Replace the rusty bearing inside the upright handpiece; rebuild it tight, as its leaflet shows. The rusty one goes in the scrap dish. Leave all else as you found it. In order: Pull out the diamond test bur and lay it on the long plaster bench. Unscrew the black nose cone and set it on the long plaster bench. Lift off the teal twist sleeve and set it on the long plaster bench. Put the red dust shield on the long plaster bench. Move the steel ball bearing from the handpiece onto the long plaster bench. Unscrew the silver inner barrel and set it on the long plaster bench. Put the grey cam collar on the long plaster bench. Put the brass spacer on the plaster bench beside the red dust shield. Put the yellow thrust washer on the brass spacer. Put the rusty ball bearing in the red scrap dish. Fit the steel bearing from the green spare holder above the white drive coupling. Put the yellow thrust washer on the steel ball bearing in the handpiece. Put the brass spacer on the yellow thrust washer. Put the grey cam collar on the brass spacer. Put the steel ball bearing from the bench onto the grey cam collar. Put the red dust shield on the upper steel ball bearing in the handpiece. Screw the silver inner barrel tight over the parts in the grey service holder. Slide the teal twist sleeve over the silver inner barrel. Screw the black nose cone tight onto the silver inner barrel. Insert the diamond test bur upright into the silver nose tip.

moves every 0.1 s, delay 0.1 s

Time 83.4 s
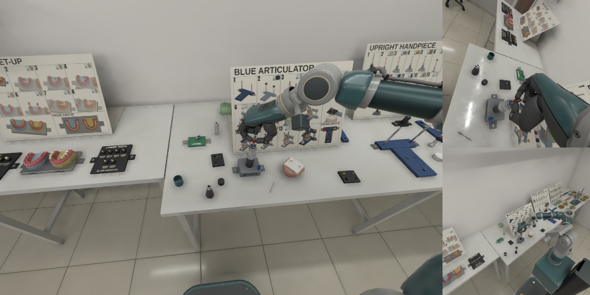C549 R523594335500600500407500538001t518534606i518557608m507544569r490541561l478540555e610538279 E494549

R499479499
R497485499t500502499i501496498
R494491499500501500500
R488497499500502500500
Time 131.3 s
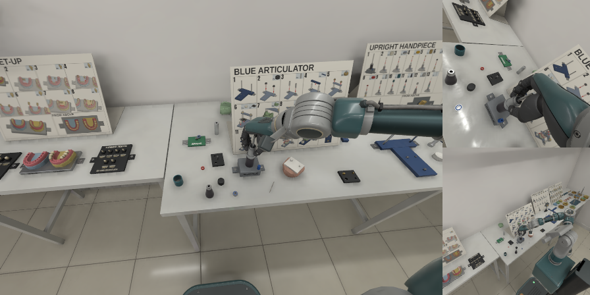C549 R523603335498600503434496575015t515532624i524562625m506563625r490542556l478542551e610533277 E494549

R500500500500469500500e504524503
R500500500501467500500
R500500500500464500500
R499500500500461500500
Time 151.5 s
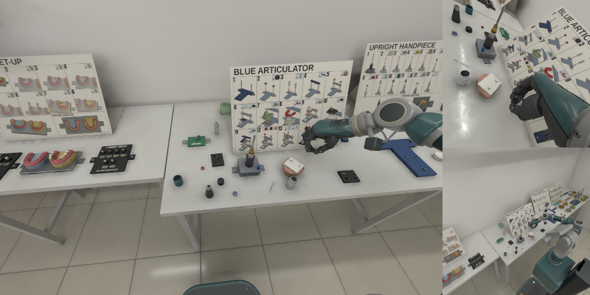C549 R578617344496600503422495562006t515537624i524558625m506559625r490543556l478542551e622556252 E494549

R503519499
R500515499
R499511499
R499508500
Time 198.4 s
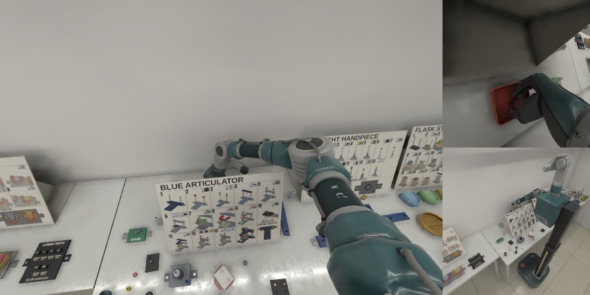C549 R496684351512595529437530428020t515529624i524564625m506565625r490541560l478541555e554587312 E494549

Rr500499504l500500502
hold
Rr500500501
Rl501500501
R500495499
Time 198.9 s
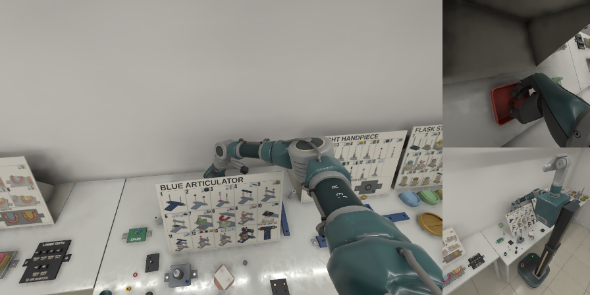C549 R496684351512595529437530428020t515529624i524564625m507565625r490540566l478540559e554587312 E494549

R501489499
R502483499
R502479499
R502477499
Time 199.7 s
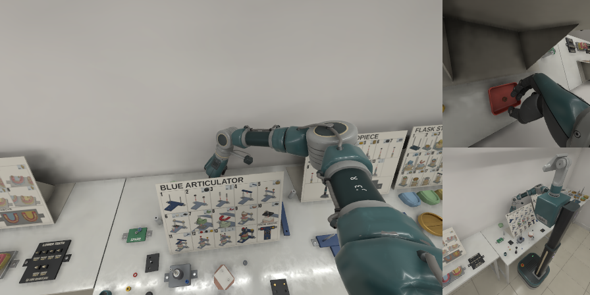C549 R498663351512595530437530429020t515529624i524564625m507565625r490540566l479540559e563573314 E494549

R499446499e512471501
R499446499e509471501
R499446499e509472499
R499446499e507473499
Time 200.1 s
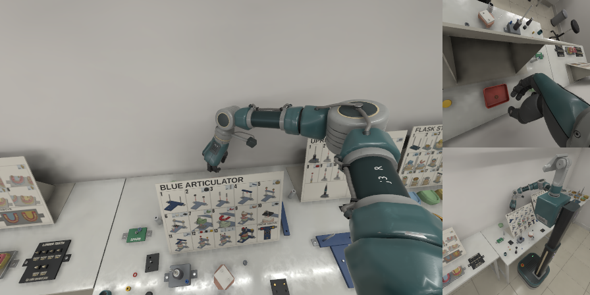C549 R498643351512595530437530429020t515529624i524564625m507565625r490540566l479540559e567563314 E494549

R499446499e506474498
R499446499e504475498
R499447499500501500500e504476497
R497452498499504500500e502478497
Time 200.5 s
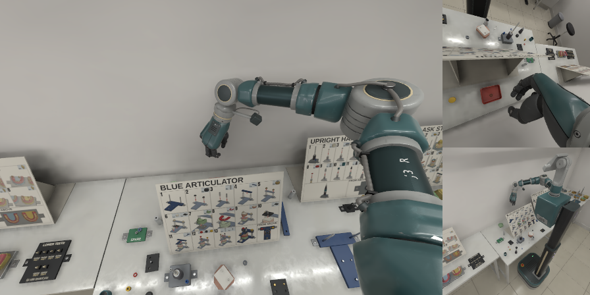C549 R498617351512595530436530429020t515529624i524564625m507565625r490540566l479540559e571549313 E494549

R496456498498508500500e501481497
R492457497496516501500e500482497
R489457496495523503500e502482496
R488462495495527504500e504483495
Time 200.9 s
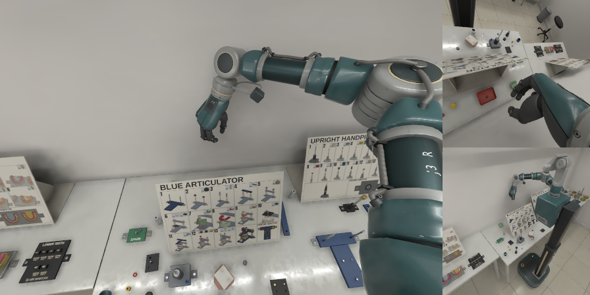C549 R495600350515596523425526440020t515529624i524564625m507565625r490540566l479540559e571542312 E494549

R489469494495528504500e506485494
R489473494496528505500e507485493
R489474495496528505500
R489474494497528506500
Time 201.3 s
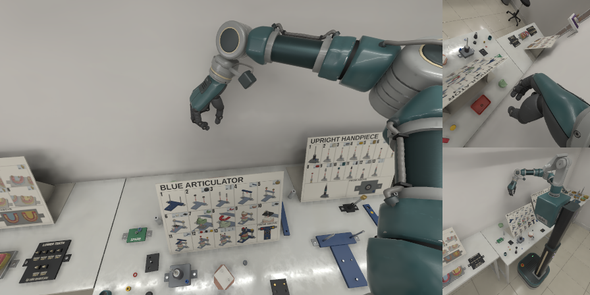C549 R490586348515598509404517479020t515529624i524564625m507565625r490540566l479540559e574533308 E494549

R489474494498528506500
R489475494498527506500e508482489
R489477493498527507500e507480488
R489479493499527507500e507479487
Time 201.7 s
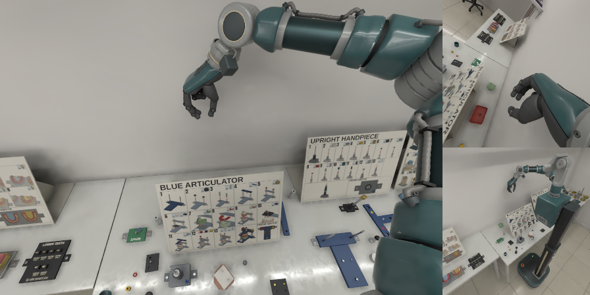C549 R486575346508600501402507519020t515529624i524564625m507565625r490540566l479540559e578525303 E494549

R490482493500526506500
R493488494500519505500
R495493496500511503500
R497497498500505501500
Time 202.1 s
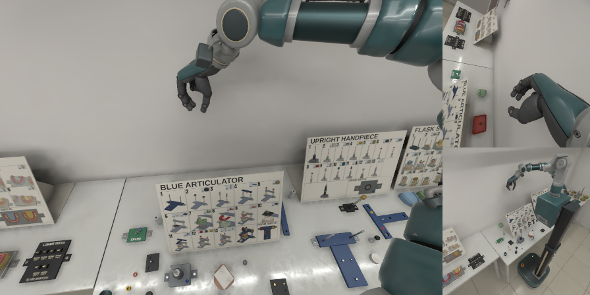C549 R483570344500600500411500546020t515529624i524564625m507565625r490540566l479540559e579518300 E494549

R498499499501502500500
hold
R499500498500500500500
Ri500501500
Rt500495501i500506502m499496497
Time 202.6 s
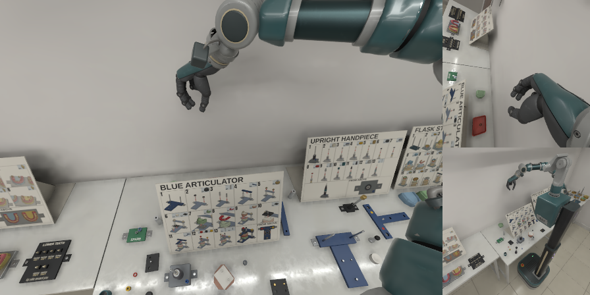C549 R483569344500600500412500548020t515529624i524564625m507565625r490540566l479540559e579518299 E494549

Rt499483502i497520503m498485486
Rt500469501i496532501m499479468
Rt500465498i493533497m501483456
Rt501474497i494522496m501493468
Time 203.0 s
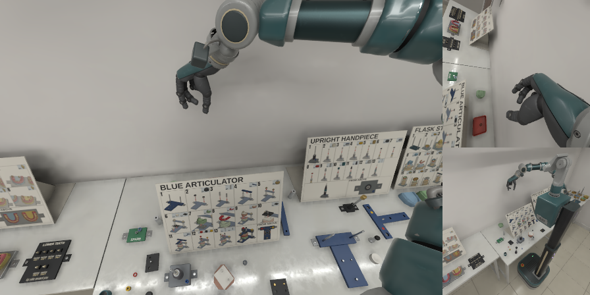C549 R483570344500600500412500548037t514514626i522583628m505550611r490540566l479540559e579518299 E494549

Rt500486497i495510497
Rm500500495
Rm500501495
hold
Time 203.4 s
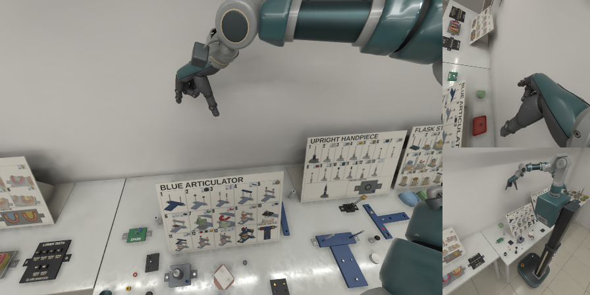C549 R483570344500600500412500548070t515488623i515605624m506543578r490540566l479540559e579518299 E494549

B493500500
B481500500
R499498496 B468500500
B456500500
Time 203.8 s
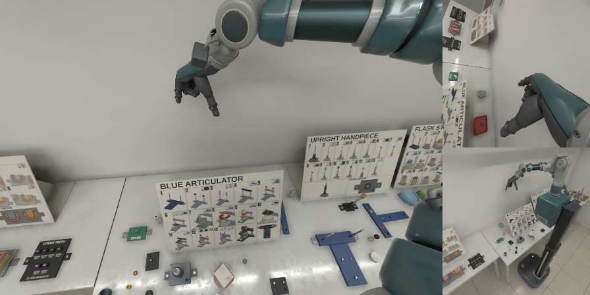C549 R483570343500600499412500548071t515488623i515605624m506544574r490540566l479540559e580517295 E494549

B447500500
B441500500
B439500501
B439500501
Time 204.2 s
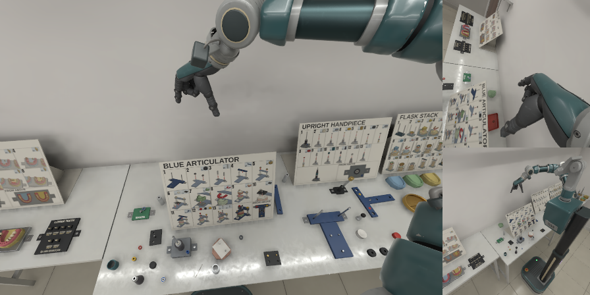C549 R483569343500600500412500548071t515488623i515605624m506544574r490540566l479540559e579518296 E494549

B443500500
B450500500
B460500500
B471500501
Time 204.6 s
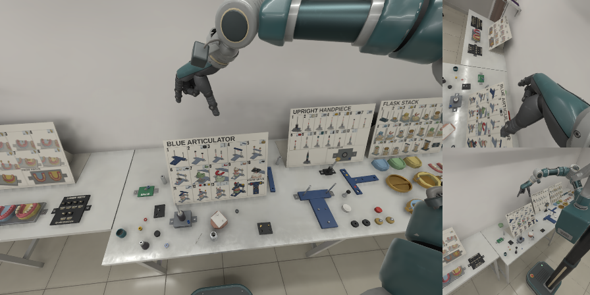C549 R483569344500600500412500548071t515488623i515605624m506544574r490540566l479540559e579518300 E494549

B484500500
B495502500
B500510500
B499522500
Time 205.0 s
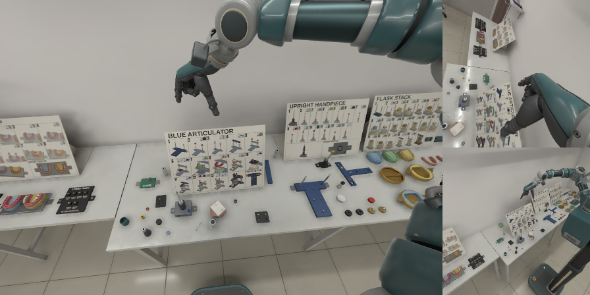C549 R482569345500600500412500548071t515488623i515605624m506544574r490540566l479540559e578518301 E494549

B496534500
B494544500
B493553500
B493559500
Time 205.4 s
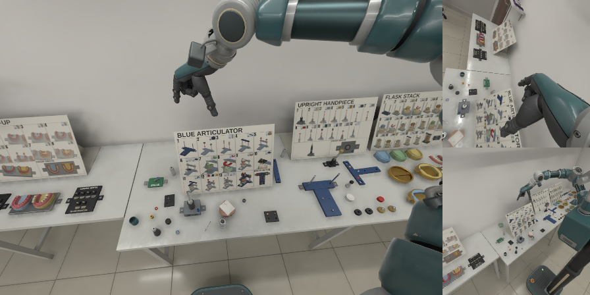C549 R481569343500600500412500548071t515488623i515605624m506544574r490540566l479540559e577517299 E494549

B492561500
B492562501
B493560500
B494556500
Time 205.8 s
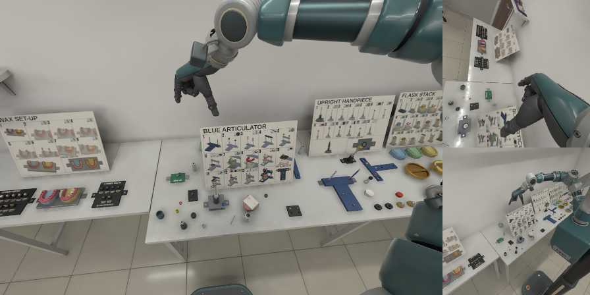C549 R482569344500600500412500548071t515488623i515605624m506544574r490540566l479540559e579518299 E494549

B495549500
B495541500
B496531500
B498520500
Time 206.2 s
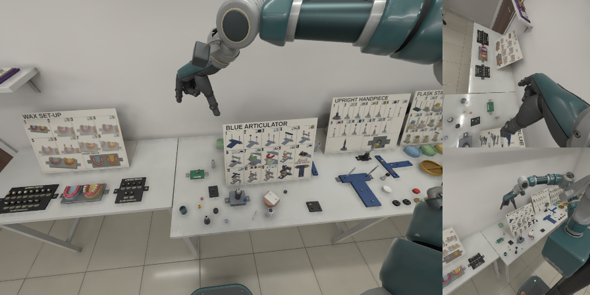C549 R483569344500600500412500548071t515488623i515605624m506544574r490540566l479540559e580518299 E494549

hold
hold
hold
hold
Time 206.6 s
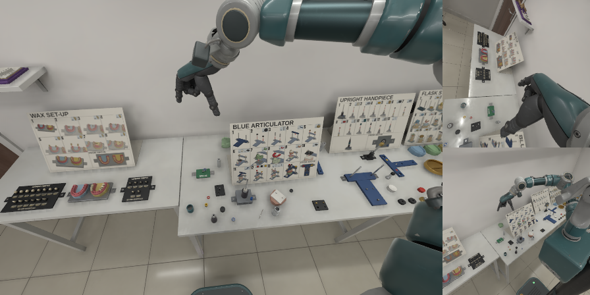C549 R483569344500600500412500548071t515488623i515605624m506544574r490540566l479540559e580518299 E494549

hold
hold
hold
hold
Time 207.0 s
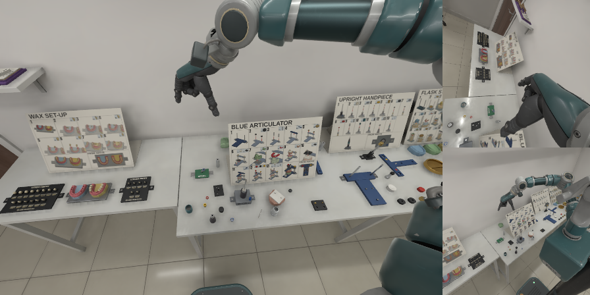C549 R482569344500600500412500548071t515488623i515605624m506544574r490540566l479540559e579518299 E494549

hold
hold
hold
R498502498
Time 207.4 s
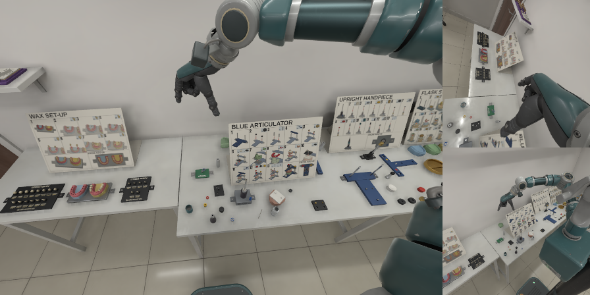C549 R483569344500600500412500548071t515488623i515605624m506544574r490540566l479540559e579518299 E494549

R498507499e500508501
R499512499e500514500
R500516499e501519500
R499519498e501521501
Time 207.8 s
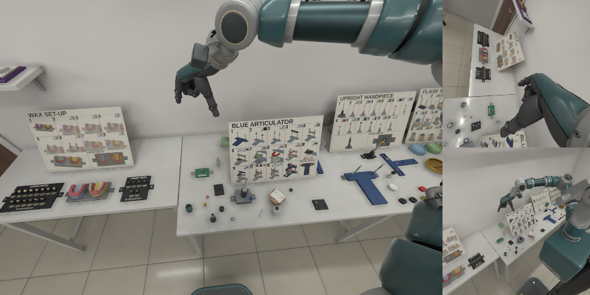C549 R483570344500600500412500548071t515488623i515605624m506544574r490540566l479540559e579519299 E494549

R499524498e501523502
R499523499e500522501
R499522499e500522500
R498521498e500523500
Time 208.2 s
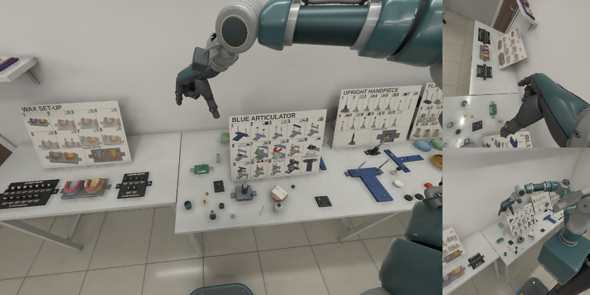C549 R483571344500600500412500548071t515488623i515605624m506544574r490540566l479540559e579519299 E494549

R498521498e500524501
R499521499e501523501
R499520499e501521500
R499520499e501522500
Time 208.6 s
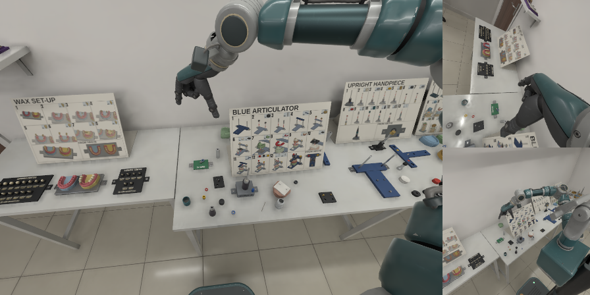C549 R483571344500600500412500548071t515488623i515605624m506544574r490540566l479540559e579520300 E494549

R499521498e500523501
R499521499e501522501
R499518499e500520500
R499520499e500521500
